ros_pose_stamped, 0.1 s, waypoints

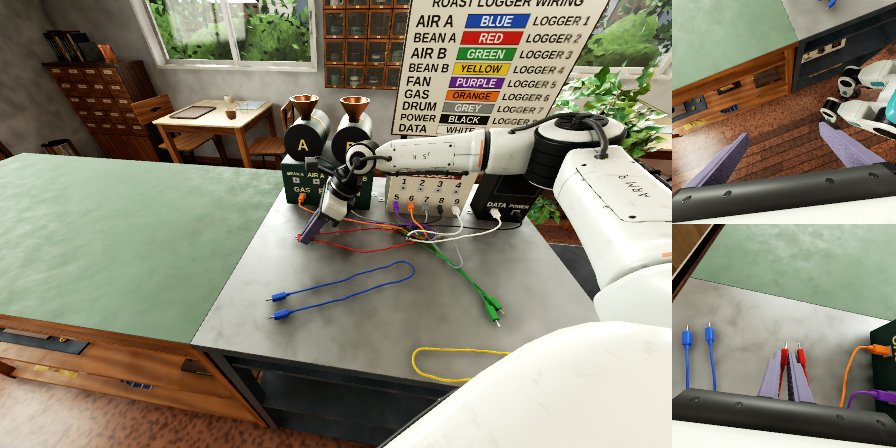R 574 -191 882, 28 43 -86, 84 -54 0, 12. L 328 392 1021, 16 -20 -97, -77 -64 0, 128. Base. Head -29 40. Camera 144 -41 1302, 67 -37 -64, -49 -87 0
right_pose: {position: {x: 0.5745, y: -0.1908, z: 0.8818}, orientation: {x: -0.846, y: -0.461, z: -0.235, w: 0.128}}
right_gripper: {position: 0.0118}
left_pose: {position: {x: 0.3277, y: 0.3921, z: 1.0207}, orientation: {x: 0.897, y: -0.421, z: 0.118, w: 0.056}}
left_gripper: {position: 0.1280}
base: {forward: 0.0000, left: 0.0000, turn_left: 0.000}
head: {pan: -0.506, tilt: 0.700}

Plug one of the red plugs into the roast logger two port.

right_pose: {position: {x: 0.5656, y: -0.2150, z: 0.9297}, orientation: {x: -0.888, y: -0.374, z: -0.247, w: 0.104}}
right_gripper: {position: 0.0000}
left_pose: {position: {x: 0.3273, y: 0.3922, z: 1.0207}, orientation: {x: 0.896, y: -0.423, z: 0.119, w: 0.060}}
base: {forward: 0.0000, left: -0.0001, turn_left: 0.000}
head: {pan: -0.498, tilt: 0.701}
